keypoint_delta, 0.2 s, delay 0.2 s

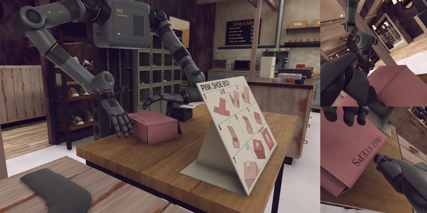R -180 290 889, -7 99 9, 60 11 -79, 28, tips 56 103 74, 33 142 97, 6 153 101, -22 144 97. L -18 230 959, -58 81 -4, 81 58 10, 96, tips 16 24 115, 29 -104 124, 6 -107 125, -18 -107 121. Base. Camera 1119, 0 20 98, 100 -1 0

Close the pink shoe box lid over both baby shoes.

R503500503494499503503500494t514494499i500500500m500500500r500499501 L498513497496497498503501502t497491504i500498499m500500500r500501500 B500500500
